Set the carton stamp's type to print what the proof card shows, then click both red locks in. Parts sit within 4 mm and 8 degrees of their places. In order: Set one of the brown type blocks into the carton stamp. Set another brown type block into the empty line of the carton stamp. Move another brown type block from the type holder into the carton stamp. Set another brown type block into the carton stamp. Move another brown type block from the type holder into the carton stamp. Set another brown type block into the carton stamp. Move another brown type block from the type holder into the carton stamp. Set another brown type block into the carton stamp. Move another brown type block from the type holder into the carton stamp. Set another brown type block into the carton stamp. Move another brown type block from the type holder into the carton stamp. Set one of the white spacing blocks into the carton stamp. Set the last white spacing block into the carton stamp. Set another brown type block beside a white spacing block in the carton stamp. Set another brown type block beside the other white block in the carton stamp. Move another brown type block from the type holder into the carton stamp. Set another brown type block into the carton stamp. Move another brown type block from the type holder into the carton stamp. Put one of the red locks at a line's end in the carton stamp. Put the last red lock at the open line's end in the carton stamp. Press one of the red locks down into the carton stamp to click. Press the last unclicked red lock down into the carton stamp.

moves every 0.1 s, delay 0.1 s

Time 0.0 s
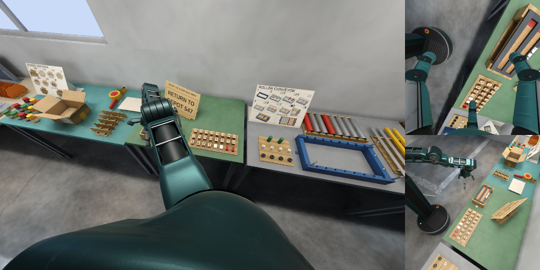C554 R436649360500600500527500596148t500416653i573542653m427542653e467571320

hold
R500496500t500506500i495497500m505497500
R500491501t500512500i490494500m510494500
R500490501t500511500i490494500m510494500
R500495500t500508500i491495500m509495500
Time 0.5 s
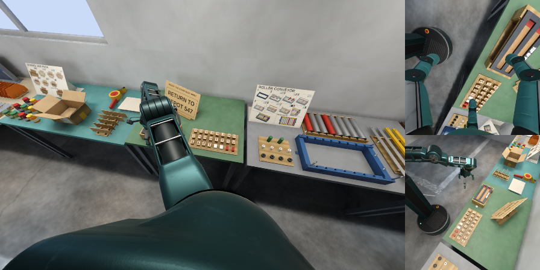C554 R436647361500600500527500596133t500425653i565537653m435537653e467570320

Rt500506500i491495500m509495500
Rt500505500i491495500m509495500
Rt500506500i491495500m509495500
Rt500507500i491495500m509495500
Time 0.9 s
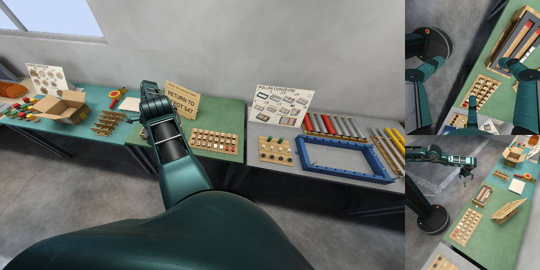C554 R436646361500600500527500596111t500433653i554531653m446531653e467569320

Rt500508500i490494500m510494500
Rt500508500i490494500m510494500
Rt500508500i490494500m510494500
R501500501t500508500i490494500m510494500
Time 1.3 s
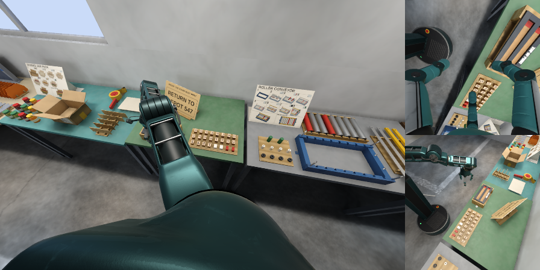C554 R436646361500600500527500596086t500443653i542524653m458524653e467569320

R502501502500501499500t500508500i489494500m511494500
R505502505502503497500t500510500i489494500m511494500
R508504509503505496500t500512500i490494500m510494500
R512504513504507494500t500512500i495497500m505497500
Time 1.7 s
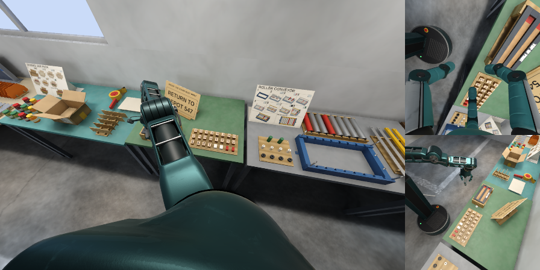C554 R438647362503600502530498595059t500455653i530517653m470517653e468571320

R516506515505509493500t500513499i497498499m503498499
R519506518507511491500t500505499i493496498m507496498
R523506519508513490500t500515494i479488490m521488490e507516498
R526506519509515489500t500504500i501500500m499500500e507522497
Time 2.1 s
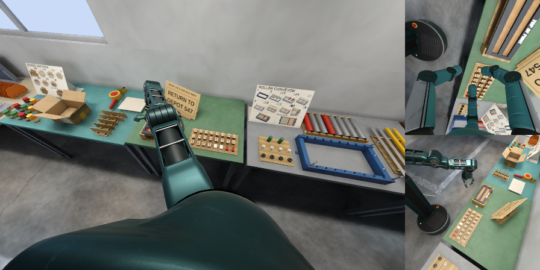C554 R445649369515599509542486589039t500468652i522513652m478513652e469577320

R529505519510517489500t500509498i493496497m507496497
R532504519512520489500t500497503i511506505m489506505
R535502516512522489500
R536501512513524489500
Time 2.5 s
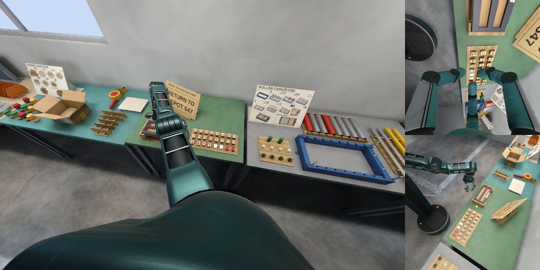C554 R458651377533593517561465572030t500474651i519511651m481511651e473587319

R538498509514526489500
R539497504515528490500i501501500m499501500
R539496499515529491500
R538496494515530493500
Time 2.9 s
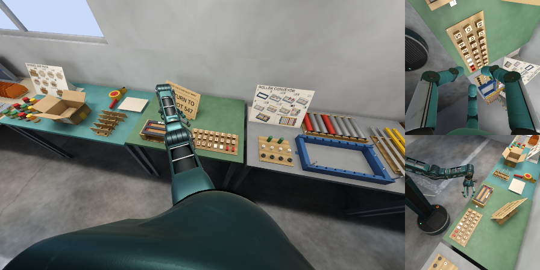C554 R475650380553583517575444535040t500472653i525514653m475514653e478600315

R537495490516530494500
R536494485516530496500
R534494481516530497500
R530494478516530498500
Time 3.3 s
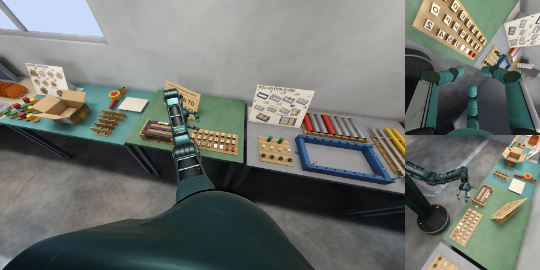C554 R491647375564576508576437487040t500472653i525514653m475514653e484613309

R527495476516529499500
R525495475515528500500
R523496475515526501500
R520496475514524502500
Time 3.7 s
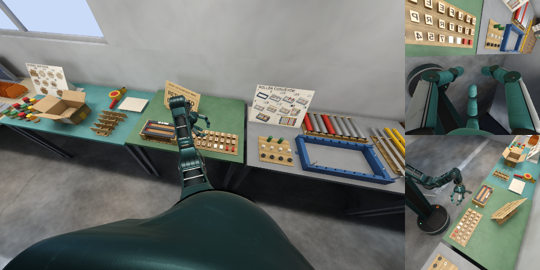C554 R503645365566575498561445443040t500472653i525514653m475514653e489623301

R517497476513522503500
R514497479512519503500
R512497481510517502500
R509497484508514502500
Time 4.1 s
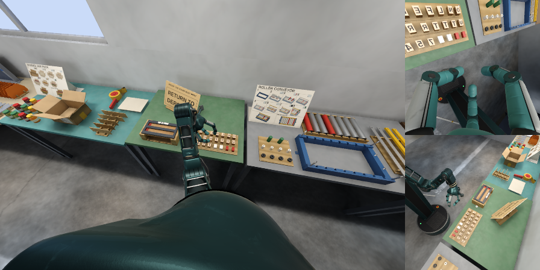C554 R509644355561579494542461418040t500472653i525514653m475514653e492631293

R507498487507511502500
R505499490505508501500
R503500493503506501500
R502500497
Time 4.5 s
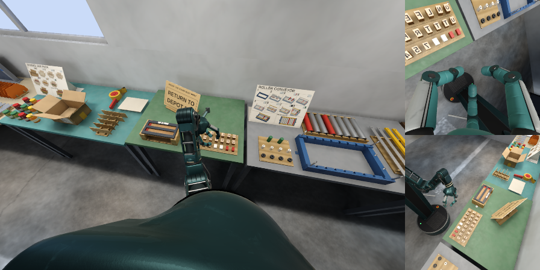C554 R512643350557582492530470409040t500472653i525514653m475514653e494634289

R501500499
R500500500500500500500
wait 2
B500500502
B500500507
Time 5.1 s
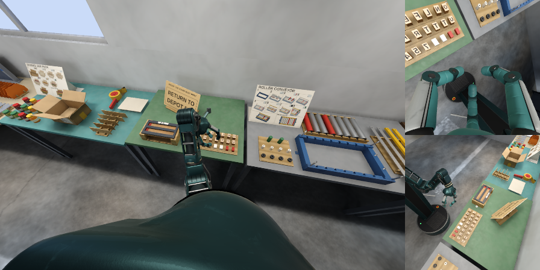C554 R512643349557582492529471409040t500472653i525514653m475514653e494634288

B500500515
B500500525
R499500500 B500500534
B500500542
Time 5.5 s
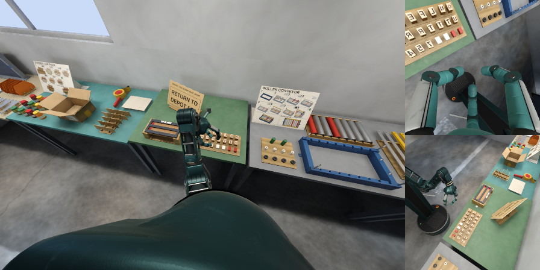C554 R512643349557582492529471409040t500472653i525514653m475514653e494634288

B500500549
R499500500 B500500556
B500500562
B500500568
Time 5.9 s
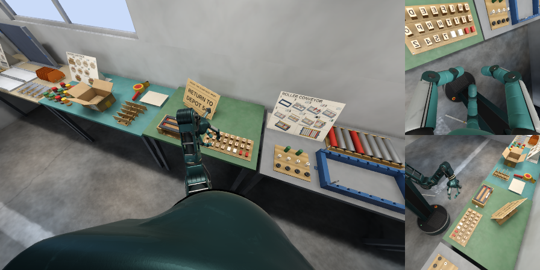C554 R512643349557582492529471409040t500472653i525514653m475514653e494634288

B500500573
R499499500 B500500578
B500500581
B500500583
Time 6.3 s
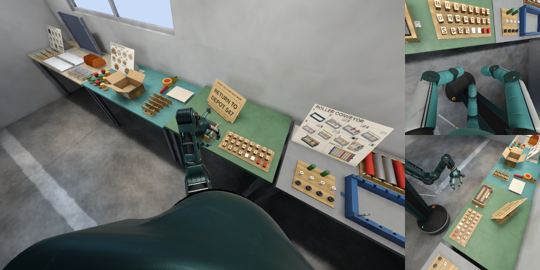C554 R512643349557582492529471409040t500472653i525514653m475514653e494634288

B500500584
B500500585
B500500585
B500500584
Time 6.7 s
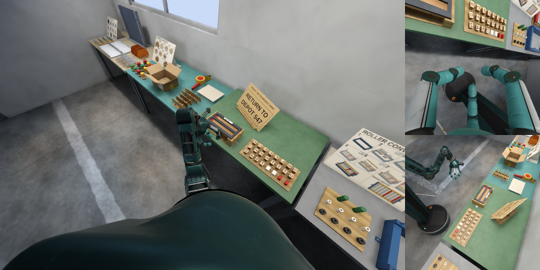C554 R512643349557582492529471409040t500472653i525514653m475514653e494634288

B500500581
B500500578
B500500575
B500500569
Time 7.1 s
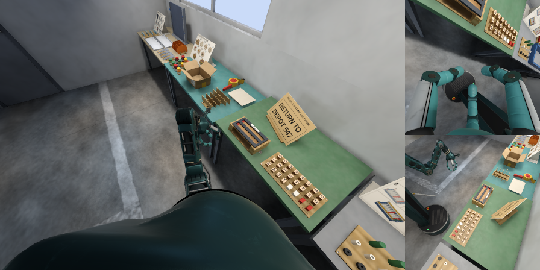C554 R512643349557582492529471409040t500472653i525514653m475514653e494634288

B500500563
B500500557
B500500550
R501500500 B500500543
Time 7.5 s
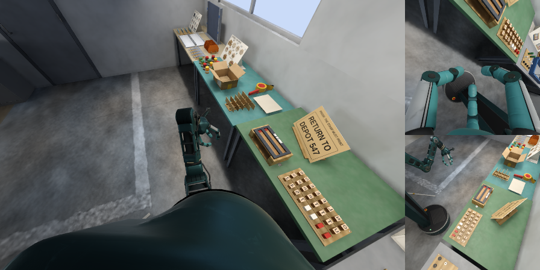C554 R512643349557582492529471409040t500472653i525514653m475514653e494634289

B500500534
B500500526
R501500499 B500500517
R502500499 B500500509
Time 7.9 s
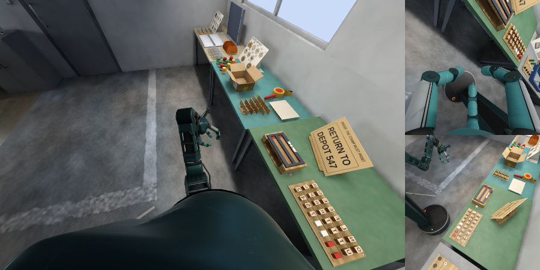C554 R512643349557582492529471409040t500472653i525514653m475514653e494634289

B503500502
B511500499
B521500499
B531500500
